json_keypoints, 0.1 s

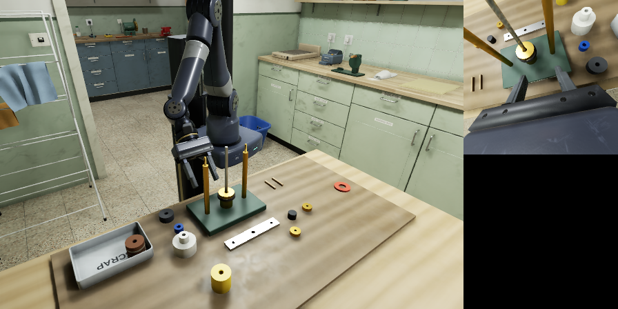R 336 -356 903, 69 -15 -71, -21 -98 0, 58. Base. Camera 849 -804 1360, -59 65 -48, 73 68 1
{"arm": {"points": [253.4, -337.2, 988.1, 344.4, -317.3, 902.9, 327.8, -393.8, 903.2]}, "base": [0.0, 0.0, 0.000]}

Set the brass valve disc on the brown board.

{"arm": {"points": [280.4, -321.6, 994.0, 371.4, -301.2, 909.0, 355.0, -377.7, 909.1]}}
